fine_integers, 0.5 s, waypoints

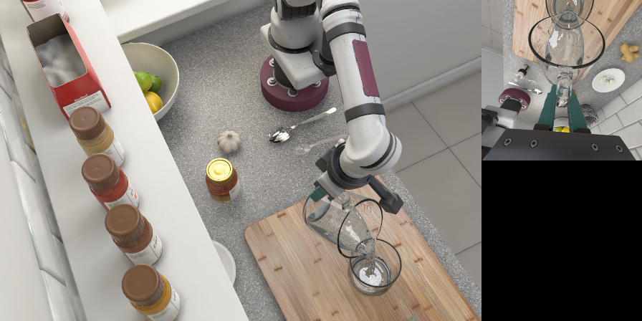R 150 382 223, 10 -29 -95, 95 32 0, 17. Camera 385 718 1050, -14 -48 -87, -90 42 -9
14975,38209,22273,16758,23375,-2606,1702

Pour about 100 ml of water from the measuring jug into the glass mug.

14926,38499,22853,16535,23092,-2944,32
